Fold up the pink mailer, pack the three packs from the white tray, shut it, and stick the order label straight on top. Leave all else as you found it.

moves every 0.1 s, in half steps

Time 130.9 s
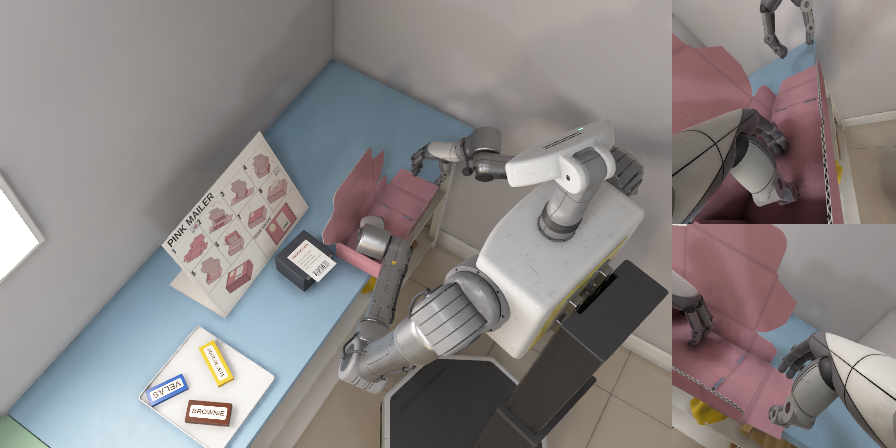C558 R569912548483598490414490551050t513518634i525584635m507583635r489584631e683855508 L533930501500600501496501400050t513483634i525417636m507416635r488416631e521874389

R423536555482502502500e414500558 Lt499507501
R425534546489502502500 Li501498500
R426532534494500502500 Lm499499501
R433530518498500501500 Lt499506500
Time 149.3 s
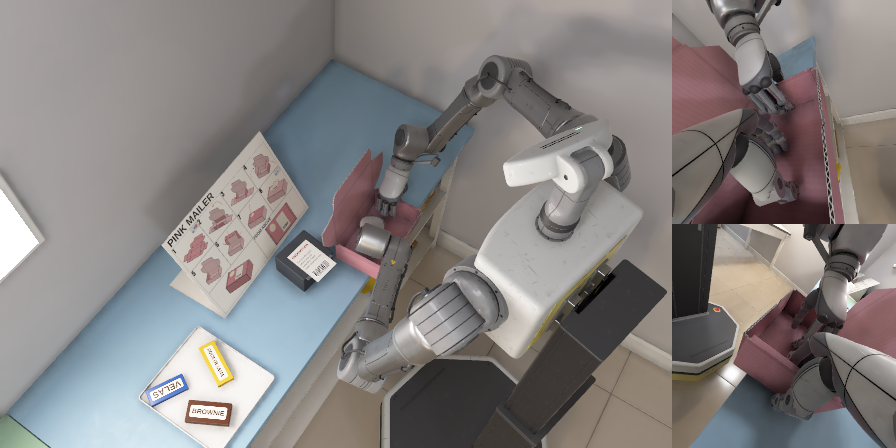C558 R547929531502600503450504413014t516533634i525563636m506563636r489564631e607810546 L533930500500600499496499400047t513482634i525420635m507417635r488416631e521874389

R502498503487500509500i500499500m500495500r500495500
R502498503484500508500t500506499i499496498m500499499r500494500
R503498505484500508500t502519494i498489495m500496497r500495500
R503500505487500509500t504533486i497481491m500492494r500495498
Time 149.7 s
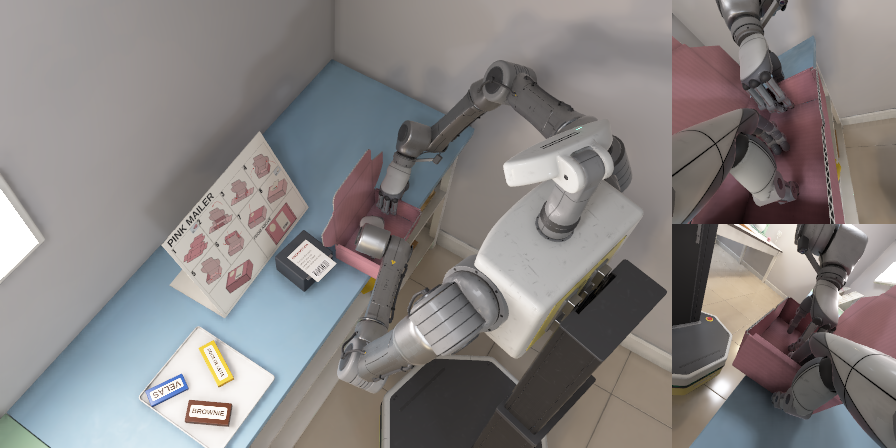C558 R547929531496600493451492413006t517538633i525560635m506560635r489559632e611814546 L533930500500600499496499400047t513482634i525420635m507417635r488416631e521874389

R503498505487502509500t505538480i496476488m499489494r500492497
R503496505485502510500t504536481
R503496505484500508500t504536481i494476488m499488494r500492496
R503496505484500508500t504535481r500491496
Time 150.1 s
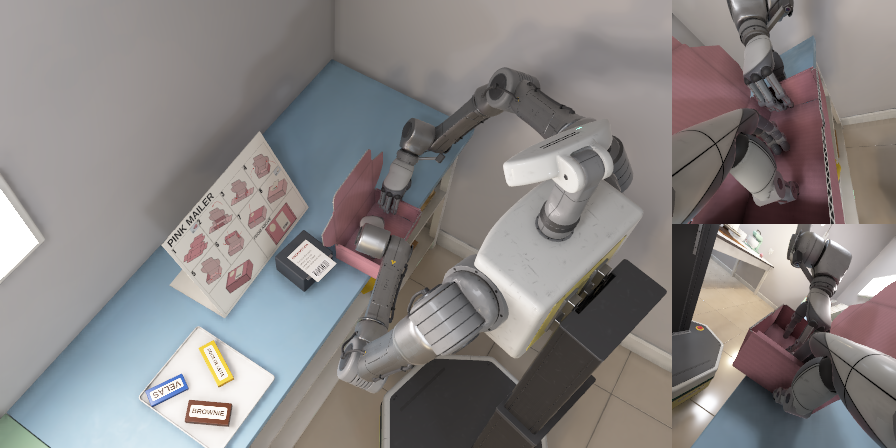C558 R548929531490598482451479415003t517541632i524560635m505560635r489560632e614820545 L533930500500600499495499400047t513482634i525420635m507417635r488416631e521874389

R501494504485502510500t504535482i496475488
R501494504485502510500t504535482i496474487
R501494504487502509500t504535482
R502494503492500505500t504535482
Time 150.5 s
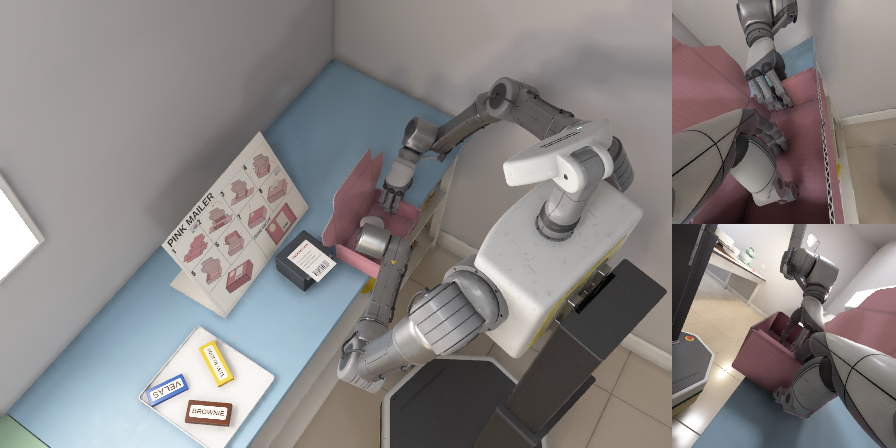C558 R548929531484595472453468418003t517540632i524560635m506560635r488560632e615826542 L533930500500600499495499400047t513482634i525420635m507417635r488416631e521874389

Rt504535482
Rt503535482
R499492503495502503500t503535482r500490496
Rt503535482
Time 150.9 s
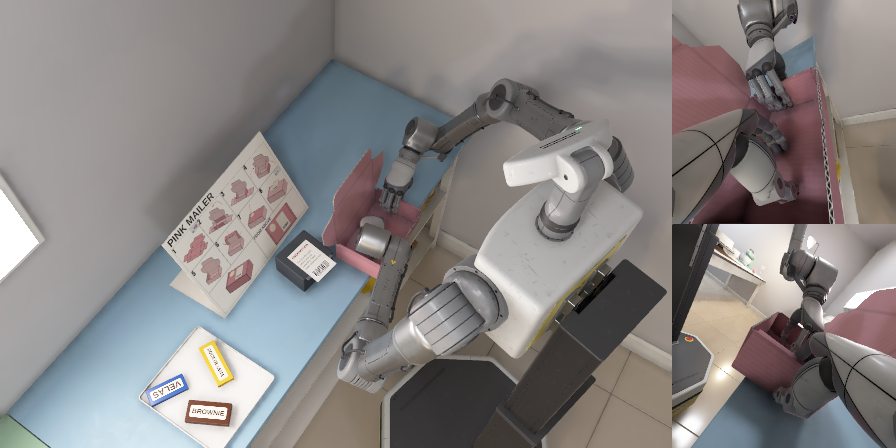C558 R548929532484595472453468418003t517540632i524559635m506560635r488560632e615826542 L533930500500600499495499400047t513482634i525419635m507417635r488416631e521874389

Rt503535482r501490495
R501494502497500502500t503535482m500488494r501489495
R500494500502500499500t503535482
R499494498505502497500t503535482r500490495 Le498500497
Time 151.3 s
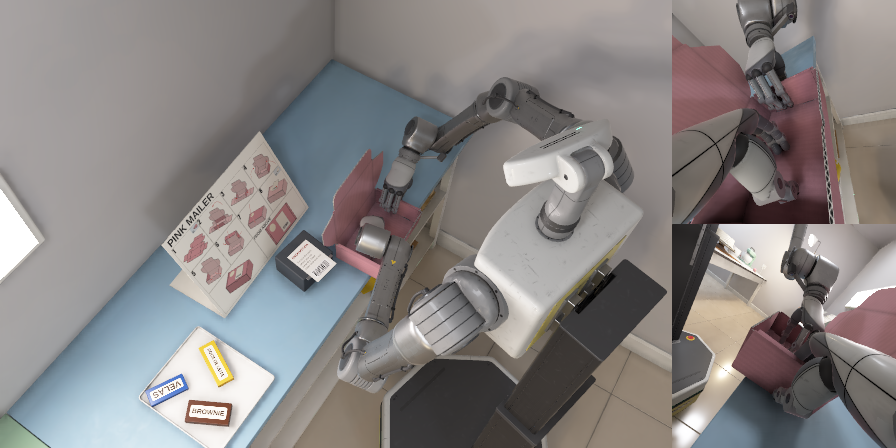C558 R548929532486596474453470417003t517540632i524559635m506560635r489560632e615825542 L533930500500600499495499400047t513482634i525419635m507417635r488416631e521874389

Rt502535482 Le457484504
Rt502535482 L501518494e419464515
Rt502535482 Le402448526
Rt502535482 Le406440535
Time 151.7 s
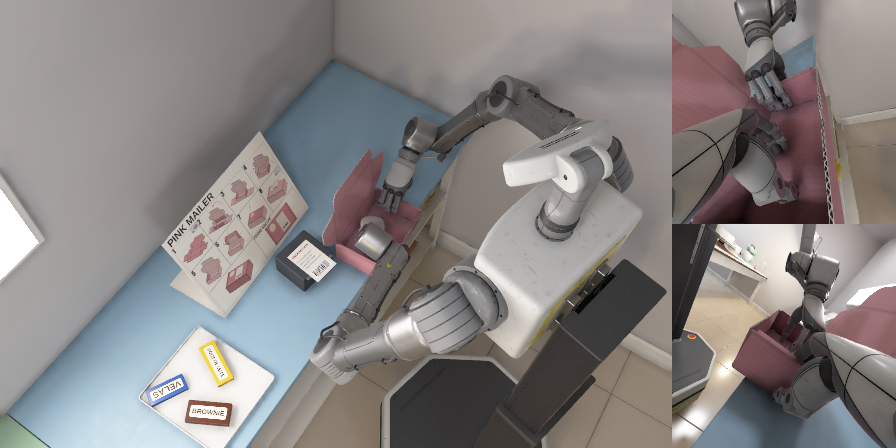C558 R548929532486596475452471417003t517540632i524559635m506560635r488560632e615824543 L533930500500600499495499400047t513482634i525420635m507417635r488416631e507867392

Rt502535482 Le416436543
Rt502535482 Le426434548
Rt502534483 Le438432555
Rt502534483 Le450432559
